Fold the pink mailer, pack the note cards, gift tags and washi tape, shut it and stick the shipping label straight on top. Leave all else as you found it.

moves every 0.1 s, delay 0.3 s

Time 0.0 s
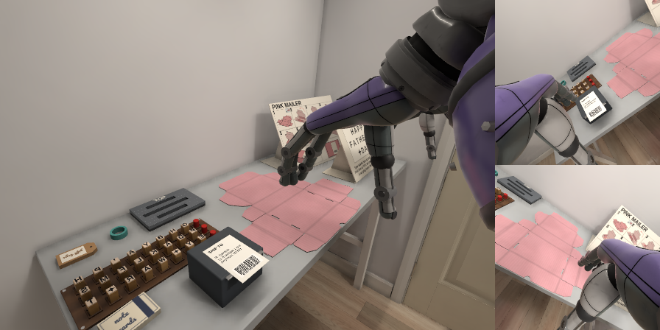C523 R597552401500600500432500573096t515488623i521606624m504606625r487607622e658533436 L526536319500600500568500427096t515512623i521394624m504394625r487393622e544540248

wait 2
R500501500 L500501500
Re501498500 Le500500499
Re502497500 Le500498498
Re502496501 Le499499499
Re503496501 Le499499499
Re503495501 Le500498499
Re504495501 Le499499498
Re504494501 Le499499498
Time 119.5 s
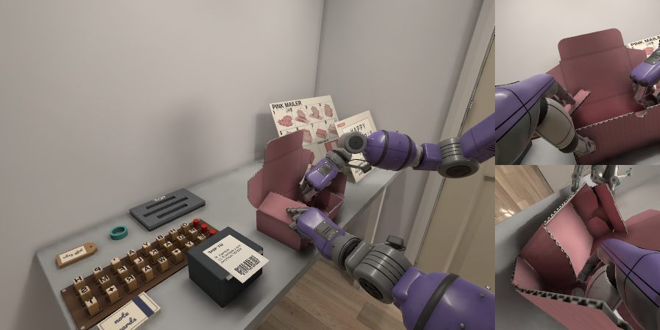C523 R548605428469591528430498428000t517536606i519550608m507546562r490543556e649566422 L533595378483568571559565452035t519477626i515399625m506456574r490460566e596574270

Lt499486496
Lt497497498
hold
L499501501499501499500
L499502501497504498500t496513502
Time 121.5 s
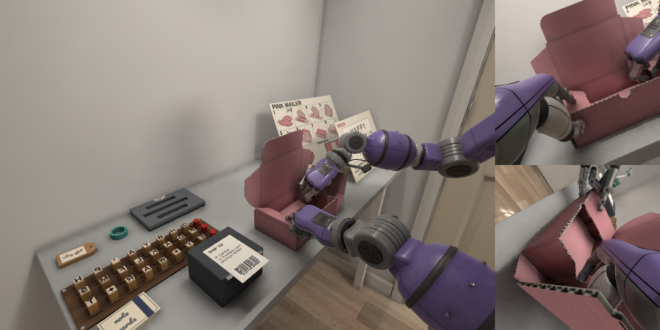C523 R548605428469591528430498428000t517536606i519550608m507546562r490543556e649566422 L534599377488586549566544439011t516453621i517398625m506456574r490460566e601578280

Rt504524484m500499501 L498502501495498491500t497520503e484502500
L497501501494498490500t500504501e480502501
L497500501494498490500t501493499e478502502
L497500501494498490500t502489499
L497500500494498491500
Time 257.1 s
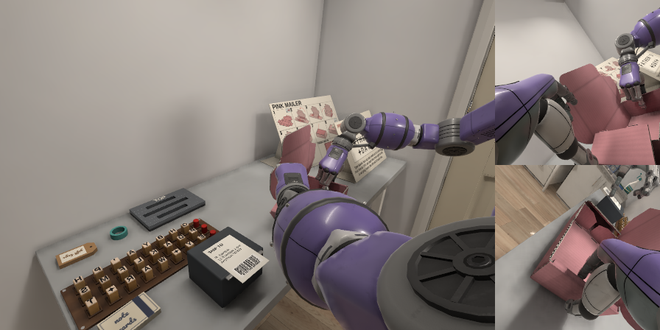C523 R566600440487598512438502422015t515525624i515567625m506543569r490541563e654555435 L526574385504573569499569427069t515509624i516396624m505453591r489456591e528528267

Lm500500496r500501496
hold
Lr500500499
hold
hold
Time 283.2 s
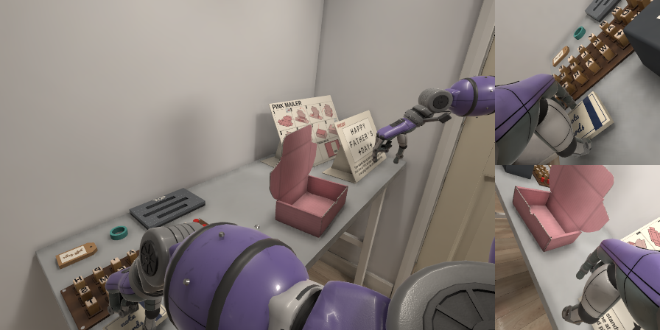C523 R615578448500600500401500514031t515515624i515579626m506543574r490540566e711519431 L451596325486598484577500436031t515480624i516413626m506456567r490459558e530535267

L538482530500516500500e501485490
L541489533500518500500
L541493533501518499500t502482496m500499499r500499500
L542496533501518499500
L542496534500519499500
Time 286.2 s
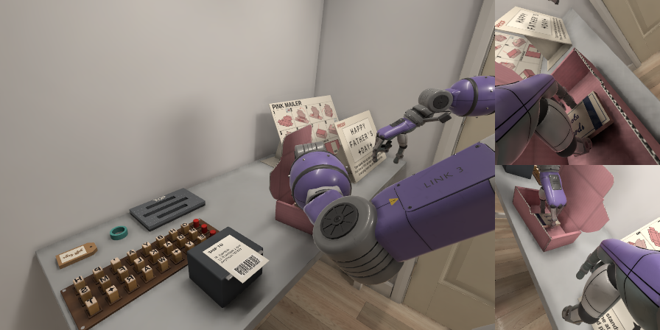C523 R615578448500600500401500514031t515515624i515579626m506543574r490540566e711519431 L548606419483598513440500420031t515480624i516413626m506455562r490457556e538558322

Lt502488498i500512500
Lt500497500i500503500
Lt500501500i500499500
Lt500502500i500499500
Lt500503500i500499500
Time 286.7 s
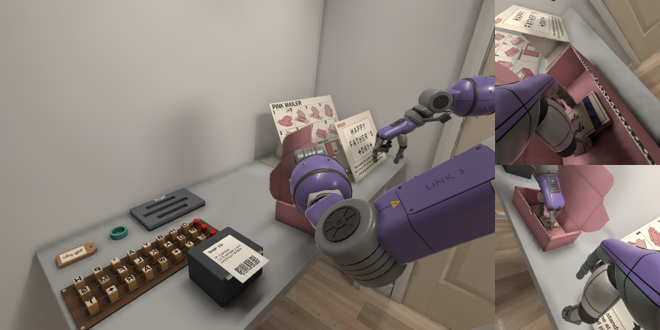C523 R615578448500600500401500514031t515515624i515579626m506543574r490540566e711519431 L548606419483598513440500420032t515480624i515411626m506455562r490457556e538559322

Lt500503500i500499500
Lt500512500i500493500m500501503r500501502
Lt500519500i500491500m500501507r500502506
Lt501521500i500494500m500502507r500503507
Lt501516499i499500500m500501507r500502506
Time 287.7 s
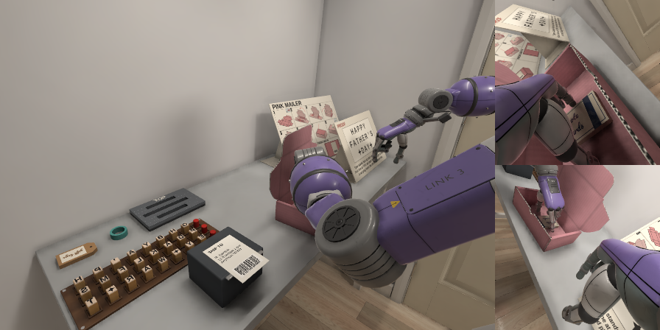C523 R615578448500600500401500514031t515515624i515579626m506543574r490540566e711519431 L548606419483598513440500420057t515503624i515405626m506457573r490460565e538559322

L501493501i500499500
L504472504t500493500i500504500e492489504
L505454502t499500500i500501500
L501453489500499500500t500501500i500501500
L495461473500497500500i500498500
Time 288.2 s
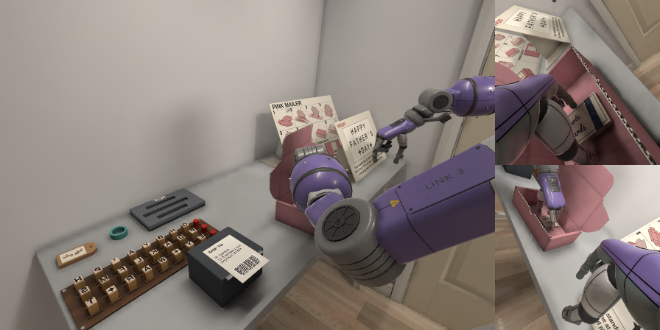C523 R615578448500600500401500514031t515515624i515579626m506543574r490540566e711519431 L549598420483598513440500420048t515496624i515409626m506456574r490460566e536557322

L486478460499493499500
L478492451499488499500
L472497450500483500500
L469497453500480500500
L467497455499478500500
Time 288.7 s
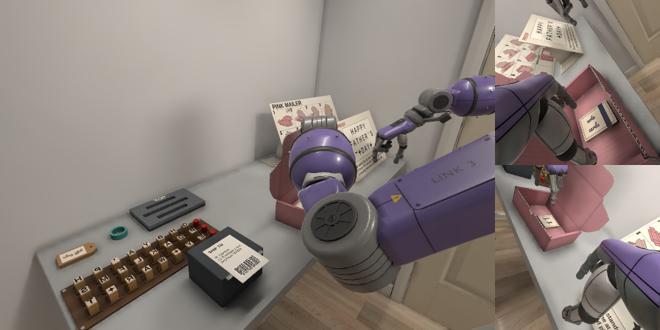C523 R615578448500600500401500514031t515515624i515579626m506543574r490540566e711518431 L541584401481598511452500412051t515498624i515408626m506456574r490460566e529551307

L464497456499476500500
L461497460500476500500
L458497463500477500500
L455497466500478500500
L453498468499478500500
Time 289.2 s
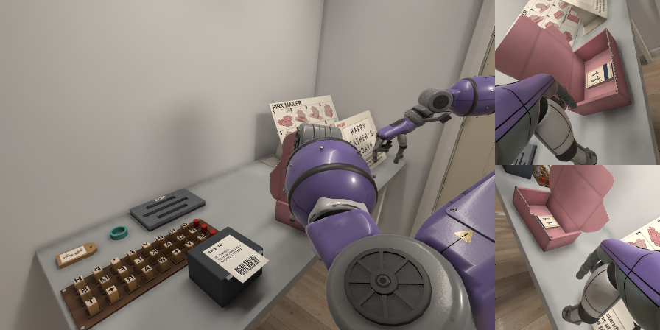C523 R615578448500600500401500514031t515515624i515579626m506543574r490540566e711518431 L523582380479598503489501401051t515498624i515408626m506456574r490460566e529544281

L454498469499478500500
L453498469500478500500
L453499469500478500500
L451500469499477501500
L451502472499476501500
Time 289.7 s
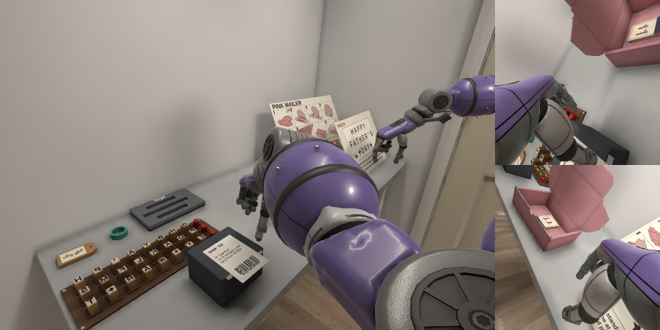C523 R615578448500600500401500514031t515515624i515579626m506543574r490540566e711518431 L497581362480598494531500405051t515498624i515408626m506456574r490460566e530536269

L449502474500475501500
L449503475500476500500
L449504475500476500500
L449505476499477501500e492505520
L449506477499480501500
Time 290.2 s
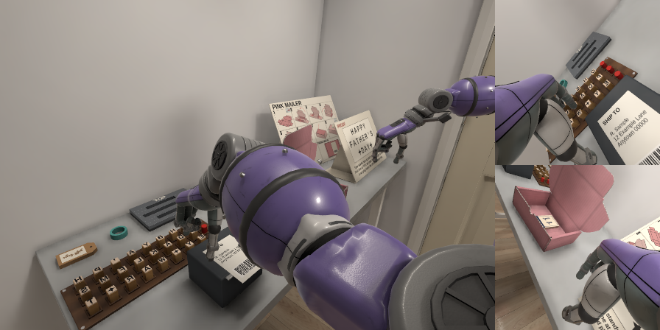C523 R615578448500600500401500514031t515515624i515579626m506543574r490540566e711518431 L469582347485598486570500428051t515498624i515408626m506456574r490460566e529536271

L448508477499481501500
L455510480499484501500
L476506491500492501500
hold
L500499501
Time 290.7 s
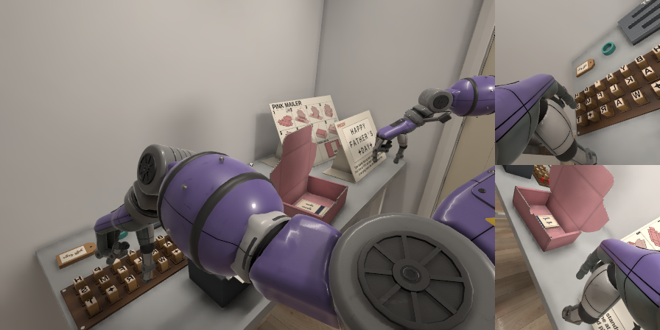C523 R615578448500600500401500514031t515515624i515579626m506543574r490540566e711518431 L442586335492598481591499459051t515498624i515408626m506456574r490460566e525538285

hold
hold
B500503498
B499507495
L499501499 B499510492
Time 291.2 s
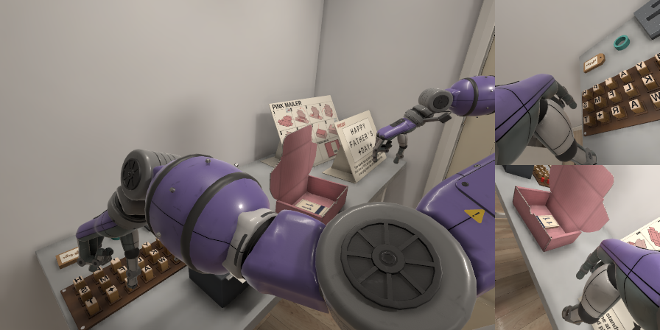C523 R615578448500600500401500514031t515515624i515579626m506543574r490540566e711518431 L440586334492598481592500461051t515498624i515408626m506456574r490460566e524538286

B500514488
B500518486
B499522483
B499525481
B500527478
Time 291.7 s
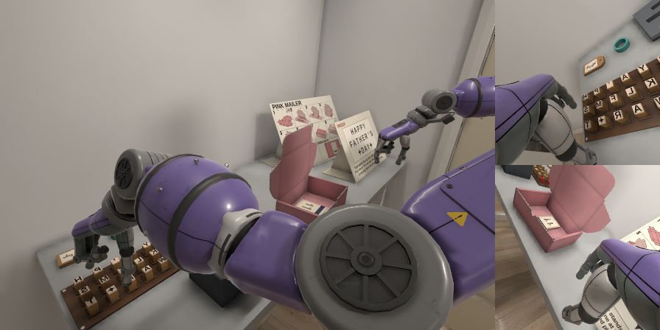C523 R615578444500600500402500518031t515515624i515579626m506543574r490540566e710518424 L436586337491598481591500458051t515498624i515408626m506456574r490460566e518538285

B500530476
B500533474
B499534474
B499536472
B500537471
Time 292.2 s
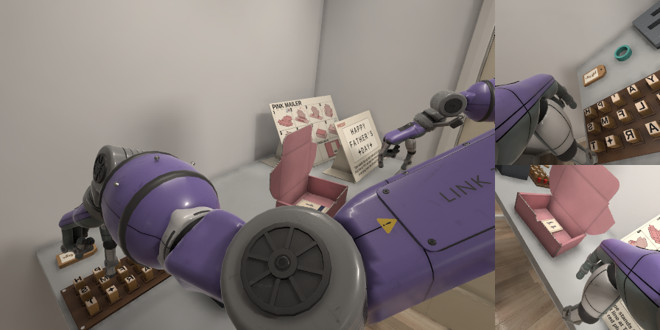C523 R614578433500600500404500527031t515515624i515579626m506543574r490540566e707518406 L425586343489598482586500449051t515498624i515408626m506456574r490460566e504538284

B500538470
B500538470
B499538470
B499537471
B500535472
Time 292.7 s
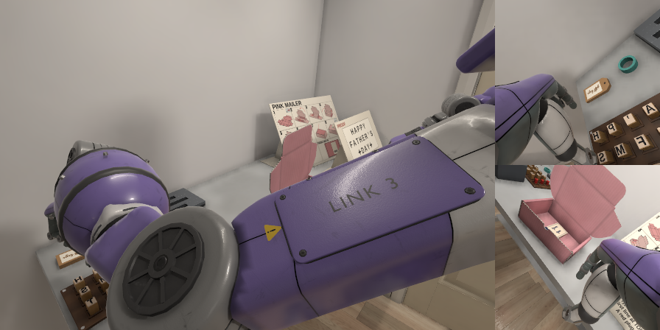C523 R611578420500600500407500538031t515515624i515579626m506543574r490540566e701518382 L414586352487598483580500440051t515498624i515408626m506456574r490460566e486538284

B500534473
B500533473
B499531475
B499528478
B499526480
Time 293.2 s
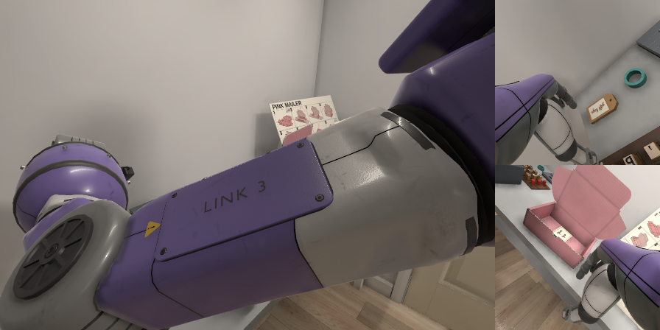C523 R608578409500600500411500547031t515515624i515579626m506543574r490540566e692518361 L405586361486598485574500432051t515498624i515408626m506456574r490460566e468538287

B500523483
B500519486
B500514488
B500511490
B500507494
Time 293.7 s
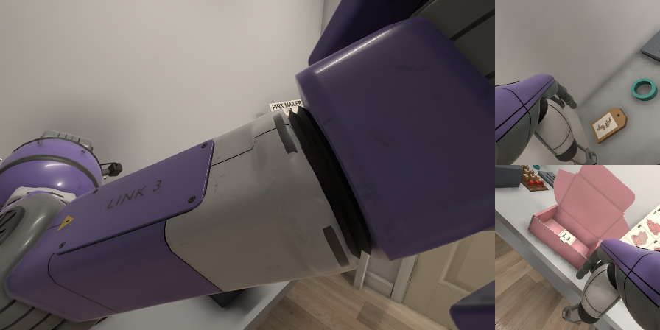C523 R604578401500600500415500553031t515515624i515579626m506543574r490540566e685518347 L398586367485598486568500427051t515498624i515408626m506456574r490460566e456538289

hold
hold
hold
hold
hold
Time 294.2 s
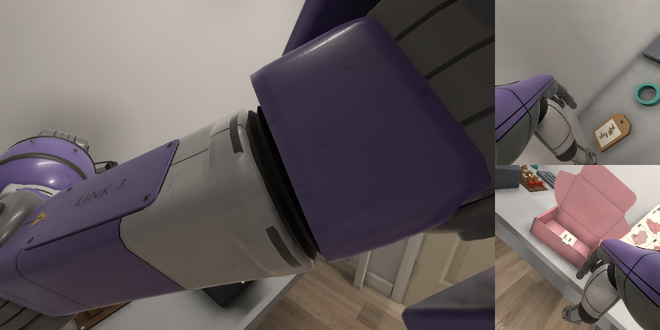C523 R603578400500600500416500554031t515515624i515579626m506543574r490540566e683518344 L397586369484598486567500426051t515498624i515408626m506456574r490460566e453538290

L500514501t500497500
L502527503t500494500i500506500
L503532505i500510500
L502530504500501500500t500494500i500504500
L501526502t500495500i500504500
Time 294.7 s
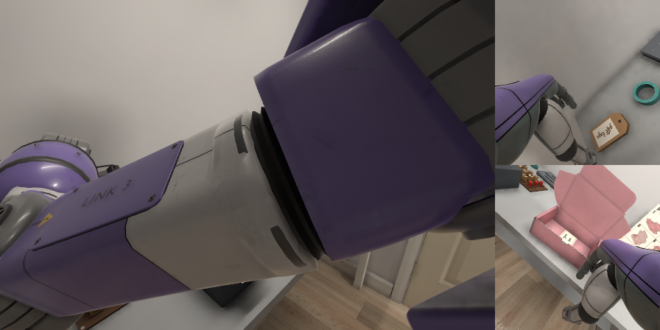C523 R603578399500600500416500554031t515515624i515579626m506543574r490540566e683518344 L397592370485598486567500426048t515496624i515409626m506456574r490460566e454541292

L500520501t500494500i501504500
L500518500t501482498i502518498m500500498r500500498
L500517500t500498500i500502500m500500501r500500501
L500510500t499504500i499496500m500500501r500500501
Lt500508501i499491501r500500501
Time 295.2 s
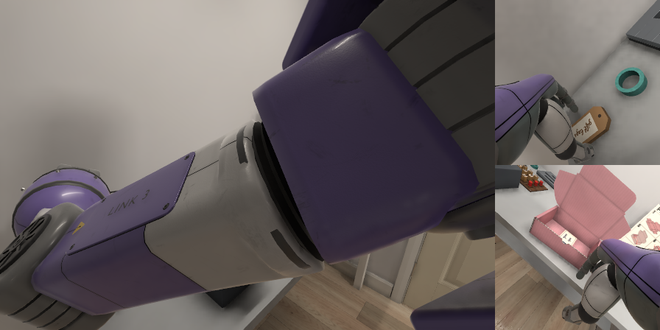C523 R603578399500600500416500554031t515515624i515579626m506543574r490540566e683518344 L398606371485598486567500425025t516481624i516426625m506456573r490460565e458545295

Li500491500
Lt500502500i500492500
Lt500496500i500502500
Lt500494500i500504500
hold
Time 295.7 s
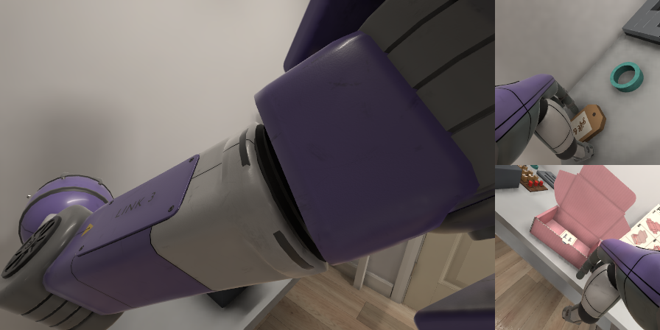C523 R604578399500600500416500554031t515515624i515579626m506543574r490540566e683518344 L398607371485598486567500425037t515488624i515416625m506456575r490460566e458546296

Li500505500
Li500505500
Lt501496500
Lt501496500i501505500
Lt501496500i501505500
Lt501496500i501505500
Lt501495500i500505500
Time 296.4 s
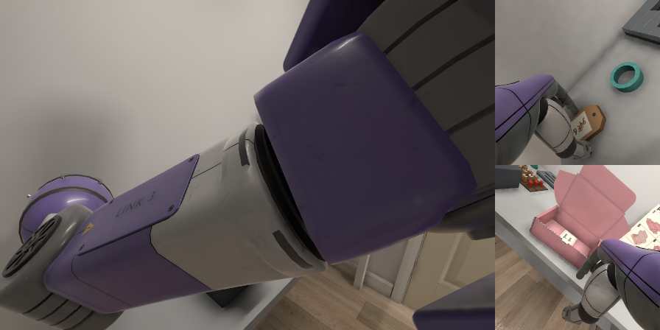C523 R604578399500600500416500554031t515515624i515579626m506543574r490540566e683518344 L398607371484598486567500425029t514483625i515422626m506456575r490460566e458546296

Li500505500
Lt501495500i500506500
Lt501495500i500506500
Lt501498500i501503500
Lt501490498i501510498m500500498r500500499
Lt502482496i503518496m500500497r500500497
Lt502477494i503523494m500500497
Lm500500497r500500497
Lt502478495i503523494m500500497r500500497
Lm500500497
Lm500500497r500500497
hold
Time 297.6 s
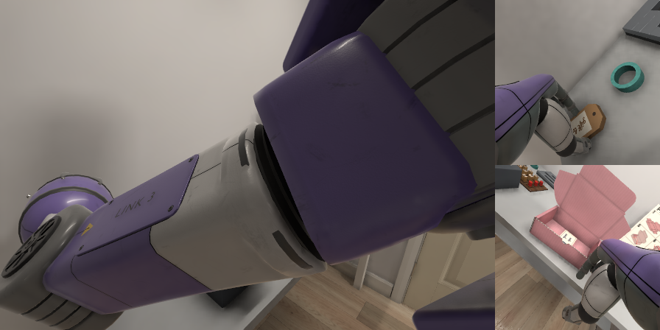C523 R604578399500600500416500554031t515515624i515579626m506543574r490540566e683518344 L398607371484598487567500425023t514479624i515426625m506456571r490460563e458546296

L501498499m500500497r500499497
L501491499
L500475500t502481496i502520495m500500497r500499498
L500464500t502488498i501513498m500500497r500499498
L500473500t502489498i501512498m500499498
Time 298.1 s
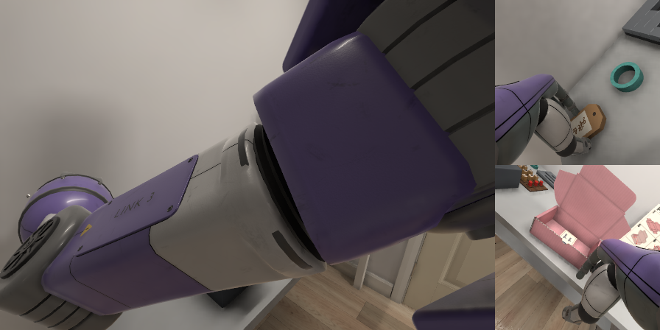C523 R603578400500600500416500554031t515515624i515579626m506543574r490540566e683518344 L398605371485598486567500425023t514480624i516427625m506456566r490459558e458545295

Lt501487497i501514497r500499499
Lt500489498i501512498m500499499r500499499
Lt500490498i501511498
L504498500
L522489500500503500500
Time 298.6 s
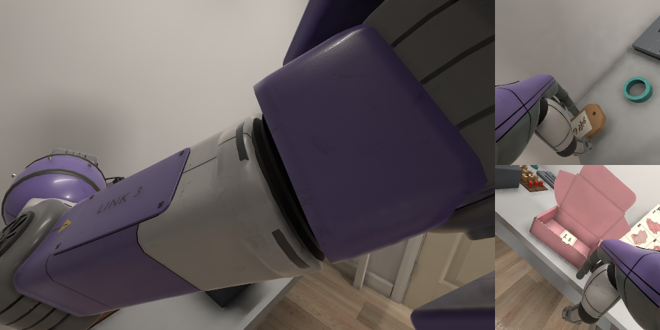C523 R603578400500600500416500554031t515515624i515579626m506543574r490540566e683518344 L398595371485598486567500425025t515480624i515426625m506455563r490457556e456542293

L541481499500506500500
L551480499500508500500t501488498i502512498e495495473
L554483500500509500500t501486498i502514497
L555489502499510499500t501484497i502516496
L557493503499511499500t501482496i502519495
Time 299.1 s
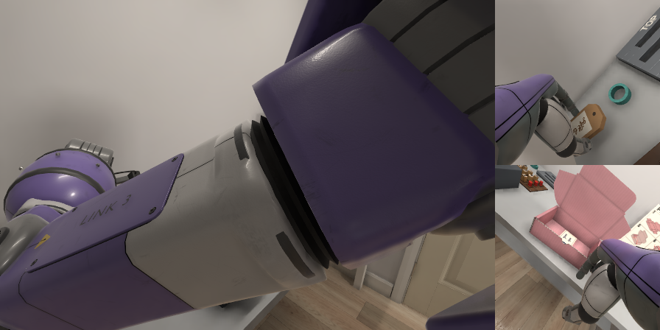C523 R603578399500600500416500554031t515515624i515579626m506543574r490540566e683518344 L413588371483598488561501420025t515481624i515426626m506455562r490457555e454541284

L557495503499512499500t501479495i502520495
L558495503500512499500t502477495i503522495
L558495504500512499500
L557495504499511499500
L557495503499511499500i502522494e504508509
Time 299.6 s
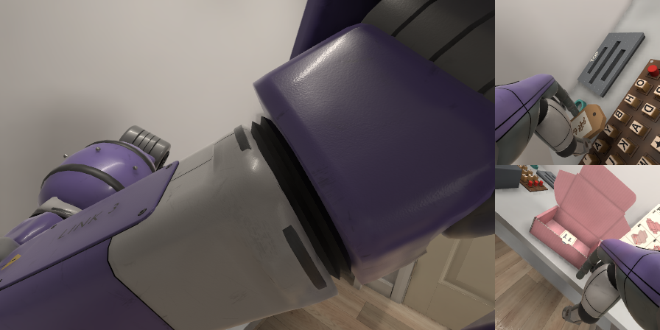C523 R603578399500600500416500554031t515515624i515579626m506543574r490540566e683518344 L447583371480598492541501409024t515480624i516427625m506455562r490457555e454542278

L556495504500512499500e505509512
L556496505500512500500e509513516
L556498507500511500500e513516521
L557501509500511499500t501481496i502519495e515517524
L557502510500512499500t501483496i502517496
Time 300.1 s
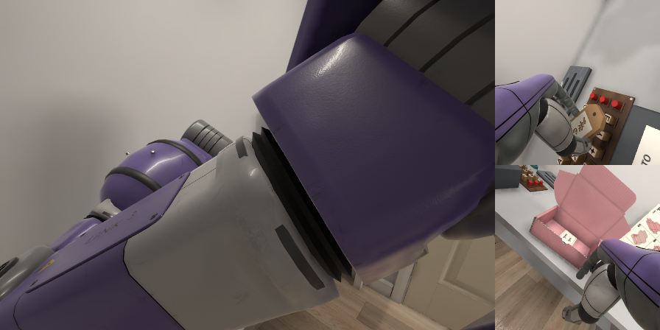C523 R603578399500600500416500554031t515515624i515579626m506543574r490540566e683519344 L478581373479598496520501402024t515480624i515427626m506455562r490457555e458548284

L556502510500512500500t501481496i502519496
L555501509500512500500t501487498i501512498
L555502509499512499500t501489498i501510498
L555502512499512499500
L548503521500515500500
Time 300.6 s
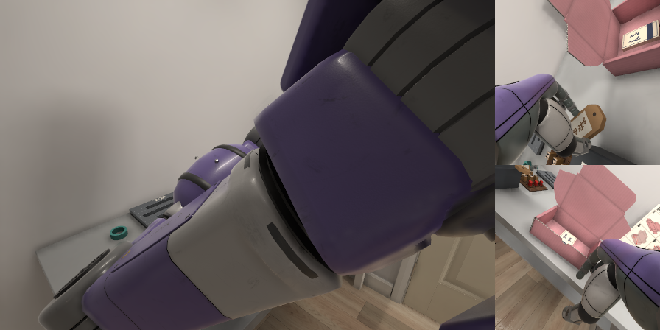C523 R603578399500600500416500554031t515515624i515579626m506543574r490540566e683518344 L505582376479598500500501400024t515480624i515427626m506455562r490457555e469558298

L542503531501519500500
L538504539500522499500t501487498i502513498e515493534
L536504544500524499500t501485497i502515497
L531504546501521499500t501483497i502518496
L527504548501518499500t502481496i502520495
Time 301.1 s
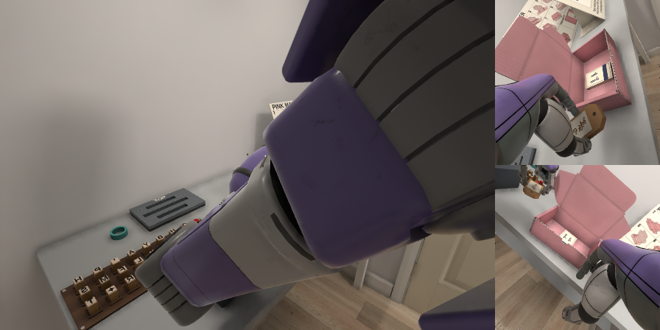C523 R603578399500600500416500554031t515515624i515579626m506543574r490540566e683518344 L534584392480598507465499406025t515480624i515426626m506455562r490457555e481560315

L522507548501514499500t502478495i502521494
L518513546501510499500t502477495i503522494
L510529536501506499500
L503541525
L499535511
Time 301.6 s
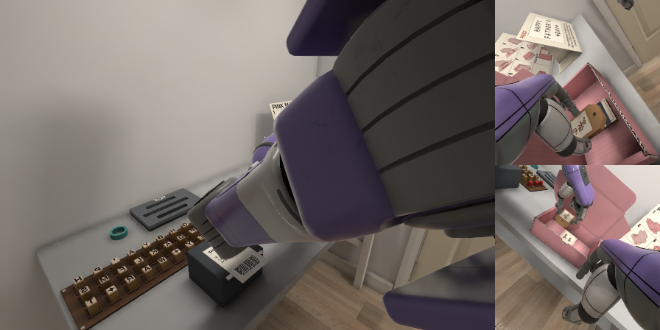C523 R603578400500600500416500554031t515515624i515579626m506543574r490540566e683518344 L548589416483598512440499420024t515480624i516427625m506455562r490457555e494553333

L498520503
L498513500
L498511500t502484497i501515497
L499507500t501490498i500510498
Lt501489498
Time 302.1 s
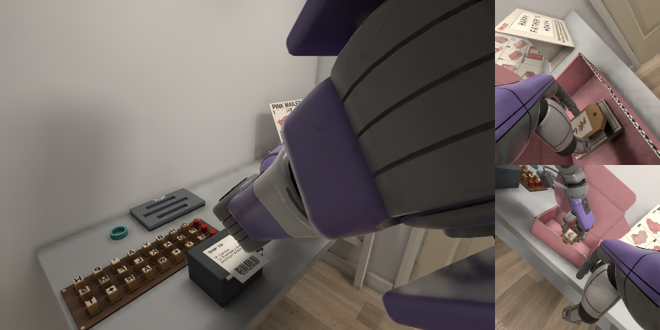C523 R603578399500600500416500554031t515515624i515579626m506543574r490540566e683518344 L548603421484598513440500420024t515480624i516427625m506455562r490457555e501555334

Lt501486498i500512498
Lt501484497i501514497
Lt501487498i501511498
Lt501496499i501504499
L499502500t500501500i501500500
